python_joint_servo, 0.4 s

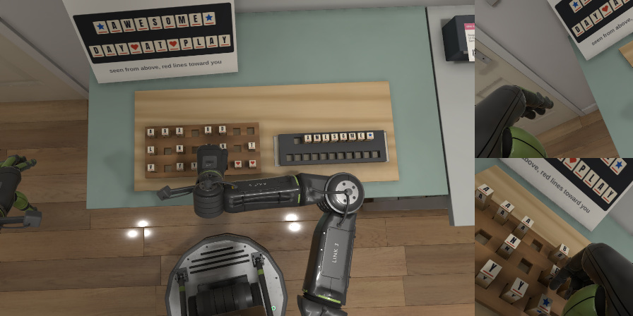R joints 84 29 -80 114 51 -100 88, 480 -70 72, 0 0 -100, 99 -17 0, 18, tips 15 23 124, 15 70 126, 6 44 74, -10 40 66, -21 39 60. L joints 95 63 -59 106 77 -96 38, 481 314 243, 0 0 -100, -100 0 0, 96, tips 15 12 123, 21 -106 124, 4 -106 125, -13 -107 122, -28 -104 102. Torso joints 292. Base. Camera 329 -125 1060, 15 -3 -99, -20 -98 -1
right.servo_j([1.472, 0.504, -1.396, 1.993, 0.889, -1.737, 1.538])
right.gripper.move(0.018)
right.move_thumb(0.015, 0.023, 0.124)
right.move_index(0.015, 0.070, 0.126)
right.move_middle(0.006, 0.044, 0.074)
right.move_ring(-0.010, 0.040, 0.066)
right.move_little(-0.021, 0.039, 0.060)
left.servo_j([1.660, 1.097, -1.024, 1.848, 1.347, -1.676, 0.671])
left.gripper.move(0.096)
left.move_thumb(0.015, 0.012, 0.123)
left.move_index(0.021, -0.106, 0.124)
left.move_middle(0.004, -0.106, 0.125)
left.move_ring(-0.013, -0.107, 0.122)
left.move_little(-0.028, -0.104, 0.102)
torso.move(0.292)
base.move(0.000, 0.000, 0.000)

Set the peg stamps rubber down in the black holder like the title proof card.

right.servo_j([1.440, 0.507, -1.417, 1.995, 0.850, -1.716, 1.548])
right.gripper.move(0.006)
right.move_thumb(0.015, 0.031, 0.124)
right.move_index(0.016, 0.059, 0.125)
right.move_ring(-0.010, 0.040, 0.065)
right.move_little(-0.021, 0.039, 0.059)
